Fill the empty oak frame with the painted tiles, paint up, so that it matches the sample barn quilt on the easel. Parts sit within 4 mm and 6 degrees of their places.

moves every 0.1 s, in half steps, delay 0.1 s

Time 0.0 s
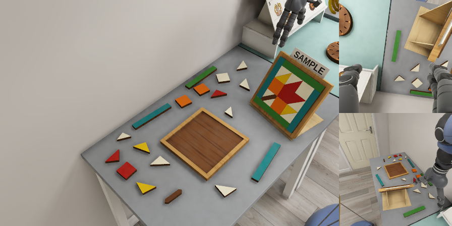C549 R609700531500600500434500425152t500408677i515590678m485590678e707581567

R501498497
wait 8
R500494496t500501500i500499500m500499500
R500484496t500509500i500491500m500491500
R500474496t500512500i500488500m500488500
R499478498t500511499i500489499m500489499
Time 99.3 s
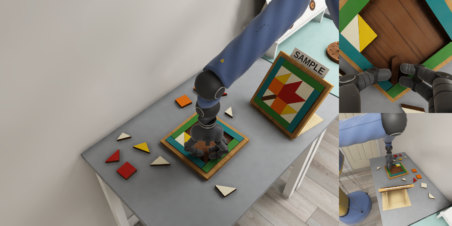C549 R517756423500600501600500499019t500478659i515520660m485520660e598614469

R507464474500474500500t500494500e502472492
R512476461500460500500
R518488451500450500500t500500499
R523496442500440500500
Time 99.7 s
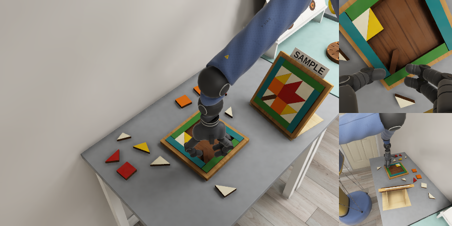C549 R519750418500600501599500517039t500468659i515530660m485530660e598608467

R523498437500434500500e482486490
R523498437500432500500e478484486
R524498436500430500500e476486485
R525502434498430499500e477494487
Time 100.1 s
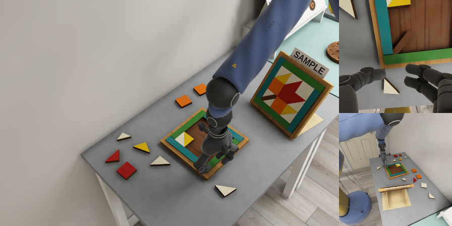C549 R524750406499600501579500561039t500468658i515530660m485530660e593604464

R523506437498434499500e475498488
R521512445498442499500e474506490
R519516453498450499500e475510491
R515516465500464500500
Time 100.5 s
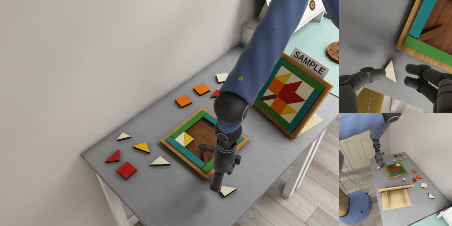C549 R529752393499600501539500592039t500468658i515530660m485530660e586603460

R508508477499478502500
R502502488498488499500
R501500494500496500500
hold
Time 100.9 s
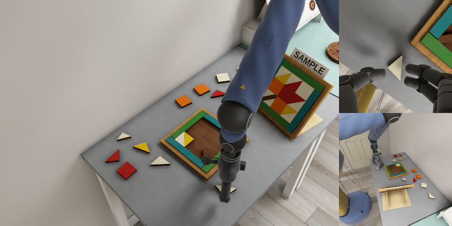C549 R531755387499600500520500598039t500468658i515530660m485530660e583605458

hold
R499508497
R499520497501502498500
R500524496
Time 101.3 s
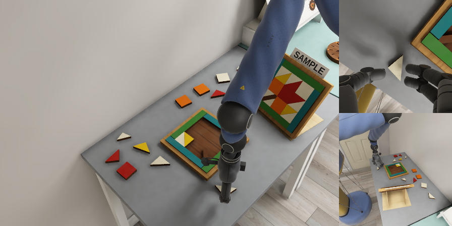C549 R531756387499600500520500598039t500468658i515530660m485530660e582605458

R498522495
R499516497
R501510498
R501504498
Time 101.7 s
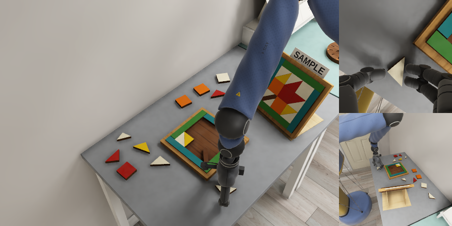C549 R531761387500600500521500598039t500468658i515530660m485530660e580610458

hold
hold
Rt500505500i500495500m500495500
hold
Rt500505500i500495500m500495500
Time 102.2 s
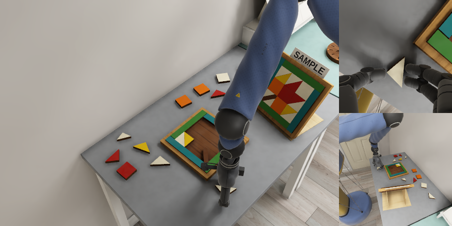C549 R531761387500600500521500598037t500469658i515529660m485529660e579611459

Rt500503500i500495500m500495500
Rt500498500i500499500m500495500
Rt500499499i500498499m500499499
Rt500502498i500498498m500498498
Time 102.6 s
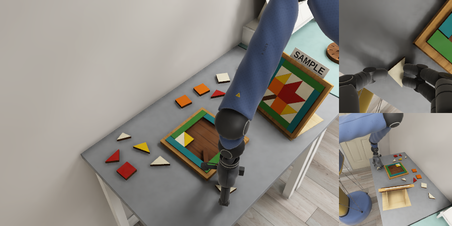C549 R531761387499600500521500598030t500472659i515525661m485524661e580610459

hold
Rt500505499i500496499m500497499
Rt500504499
Ri500496499
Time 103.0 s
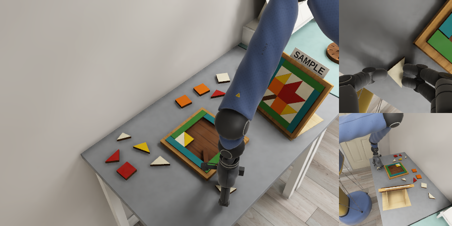C549 R531761387499600500521500598030t500472658i515524660m485524660e579611459

hold
hold
R499490497
R497478501500502500500
R490468518500512500500
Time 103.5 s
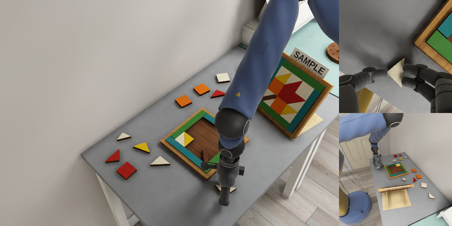C549 R531760387499600500521500598029t500472659i515524660m485524660e580610459

R483462539500524500500e535472508
R472460562501538498500
R465464581501552498500
R456478597500560500500
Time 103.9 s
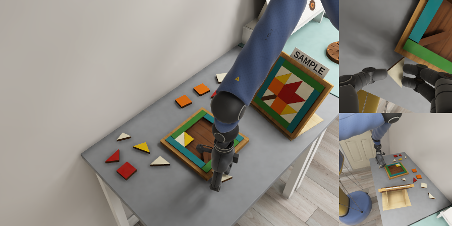C549 R526752398500600501543500591029t500472659i515524660m485524660e587604460

R453490606500566500500e542512523
R454498609501568498500
R450498607503568499500
R450498607503568499500
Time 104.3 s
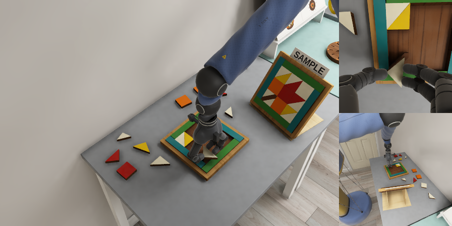C549 R516751422501600499581500558029t500472659i515524660m485524660e596606465

R453500606502566501500e511528513
R460510594502558501500
R467516580503550499500
R476514555503536499500
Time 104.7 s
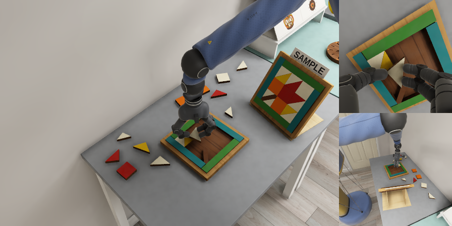C549 R507752445501600499599499515029t500472659i515524660m485524660e599612468

R482508536504524502500
R491502516
R499500502502502501500
R500498496502500501500
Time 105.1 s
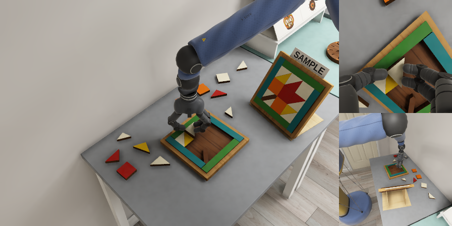C549 R504754452501600499600499499029t500472659i515524660m485524660e598616469

hold
hold
R501498498504500502500
R502500496505500503500
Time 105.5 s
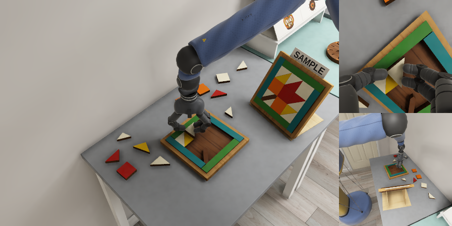C549 R503754452500600500600500499029t500472659i515524660m485524660e598616469

R500504496
R499508497
R499510497
R499508497
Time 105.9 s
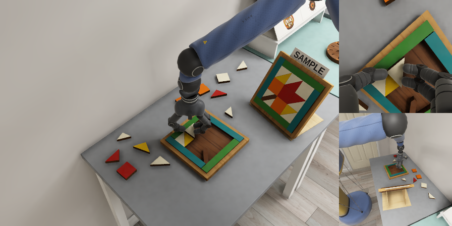C549 R503756452499600502600501499029t500472659i515524660m485524660e598617469

hold
R498498499
hold
hold
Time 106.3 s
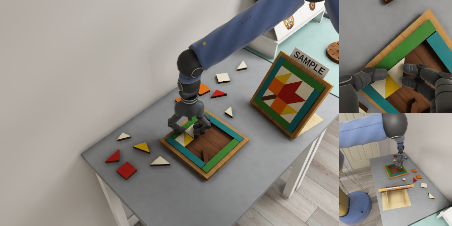C549 R503757452499600502600501499029t500472659i515524660m485524660e598618469

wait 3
R498498499
hold
hold
Ri500497499m500498500
R499496497t500501500i500499500m500499500
Rt500499500i500501500m500501500
Rt500497500i500502500m500502500
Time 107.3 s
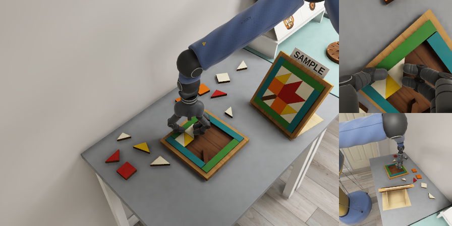C549 R503757452499600502600501499029t500472659i515524660m485524661e597618469

Rt500496500i500504500m500504500
Rt500498500i500504500m500504500
hold
hold
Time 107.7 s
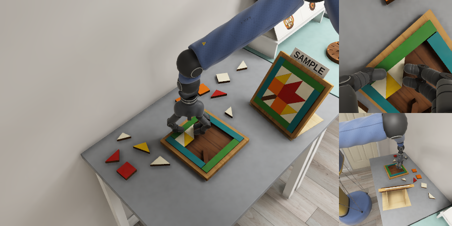C549 R503757452499600502600501499036t500469659i515528661m485528661e597618469

hold
Rt500501500
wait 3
R501486498
R497474496
R481466489500506500500e489484492
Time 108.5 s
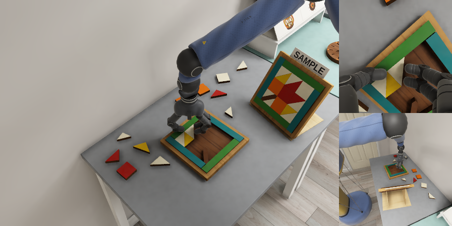C549 R503755452499600502600501499036t500470659i515529661m485528661e598617469

R461464483500512500500e472486485
R438474475500516500500e446502477
R420488467500520500500e429518472
R406498464500524500500e416522463
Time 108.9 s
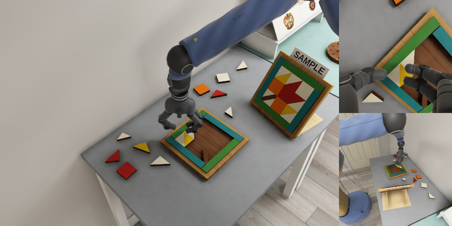C549 R492749448499600502599501489036t500470659i515529661m485528661e592614466

R399500463500526500500
R396496461500528500500
R395496458500528500500
R397496459502528501500
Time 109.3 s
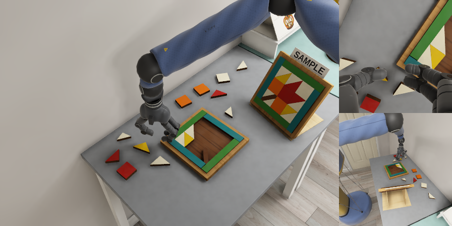C549 R470750440500600501595500469036t500470659i515529661m485528661e572619456

R397498459502528501500
R394502460502528501500
R398506462502526501500
R410514464501524503500
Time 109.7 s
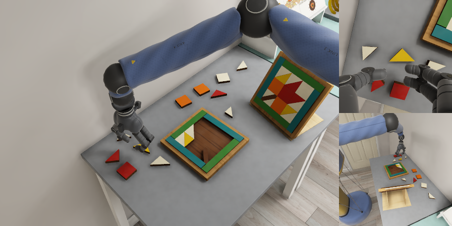C549 R447750432501600501586500449036t500470659i515529661m485528661e552626442

R427516471501520503500
R448514478502514501500
R465508485504510502500
R483504493
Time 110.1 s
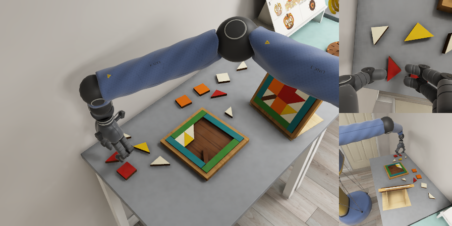C549 R432754426501600500578499438036t500470659i515529661m485528661e538635428

hold
hold
hold
R502508496t500503500i500497500m500497500e496508495
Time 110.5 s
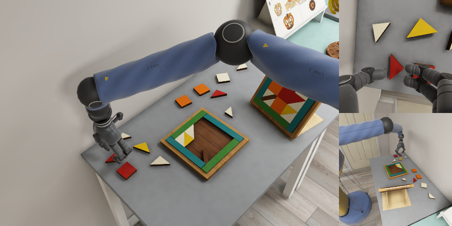C549 R431754426500600501578501437036t500470659i515529661m485528661e536636426

R502520496t500502499i500498499m500498499e494514494
R504524497t500502500i500497500m500498500
R502522496500498500500t500501499i500499499m500499499
R502516496t500501500i500499500m500499500
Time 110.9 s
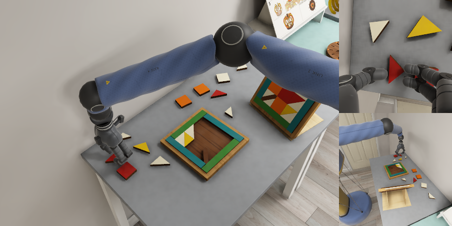C549 R431759426500600501578501437032t500472658i515526660m485526660e536637426

R501510498499500502500i500499499m500498499
R501504498t500499500i500500501m500500501
Rt500500501m500500501
hold
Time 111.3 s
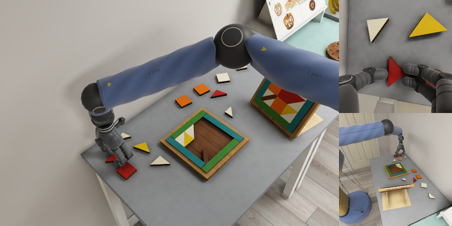C549 R431761426499600501578501437031t500472658i515526660m485526660e536639426

hold
Rt500504500i500495500m500495500
Rt500505499i500494499m500494499
Ri500494499m500494499
Rt500503500i500494500m500494500
Rt500503500i500495500m500495500
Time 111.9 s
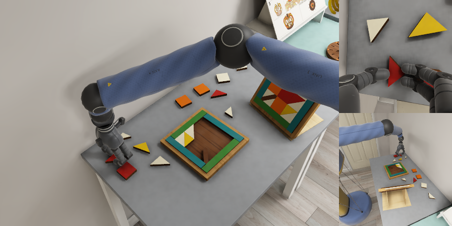C549 R431761426499600501578501437022t500477658i515521660m485521660e536639426

Rt500500499i500499499m500499499
Rt500502498i500498498m500498498
hold
Rt500504498i500496499m500496499
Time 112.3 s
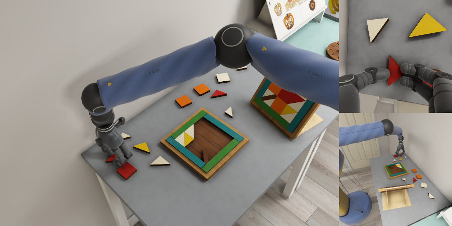C549 R431761426499600501578501437021t500476659i515520660m485520660e536639426

hold
hold
R501488498
R504478497
R521468503500496500500
